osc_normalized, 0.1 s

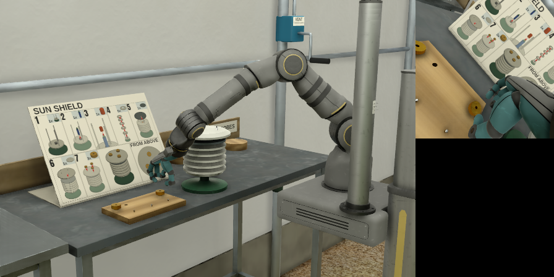R 427 393 888, -1 0 -100, 100 4 -1, 22, tips 13 15 90, 13 63 92, 6 36 62. Base. Camera -687 1350 1355, 68 -70 -22, -72 -70 0

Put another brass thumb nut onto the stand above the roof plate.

[0.006, 0.001, -0.032, 0.000, 0.000, 0.000, 0.47, 0.000, 0.000, 0.000, 0.000, 0.000, 0.000, 0.000, 0.000, 0.000, 0.000, 0.000, 0.000]
